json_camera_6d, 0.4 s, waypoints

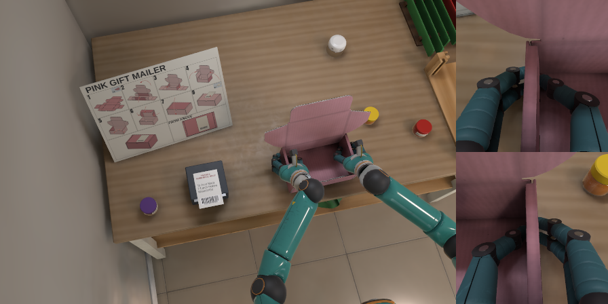R 388 -10 1403, -14 -41 90, 97 -23 4, 5, tips 0 -11 145, 12 11 147, -12 10 147. L 175 23 1393, -25 -37 89, 97 -16 21, 4, tips 0 16 143, 12 -6 146, -12 -3 145. Base. Camera 2146, 0 -34 -94
{"right": {"position": [0.388, -0.010, 1.403], "rotation": [-0.186, -0.885, -0.426, 0.973, -0.226, 0.045], "gripper": 0.005, "thumb": [0.000, -0.011, 0.145], "index": [0.012, 0.011, 0.147], "middle": [-0.012, 0.010, 0.147]}, "left": {"position": [0.175, 0.023, 1.393], "rotation": [-0.064, -0.914, -0.400, 0.965, -0.159, 0.208], "gripper": 0.004, "thumb": [0.000, 0.016, 0.143], "index": [0.012, -0.006, 0.146], "middle": [-0.012, -0.003, 0.145]}, "base": [0.000, 0.000, 0.000]}

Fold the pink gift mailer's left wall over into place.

{"right": {"position": [0.386, -0.012, 1.404], "rotation": [-0.182, -0.860, -0.477, 0.972, -0.231, 0.047], "gripper": 0.009, "thumb": [0.000, -0.014, 0.145], "index": [0.012, 0.013, 0.147], "middle": [-0.012, 0.013, 0.147]}, "left": {"position": [0.172, 0.027, 1.404], "rotation": [-0.051, -0.883, -0.466, 0.960, -0.173, 0.222], "gripper": 0.007, "thumb": [0.000, 0.019, 0.144], "index": [0.012, -0.008, 0.146], "middle": [-0.012, -0.006, 0.145]}, "base": [0.000, 0.000, 0.000]}
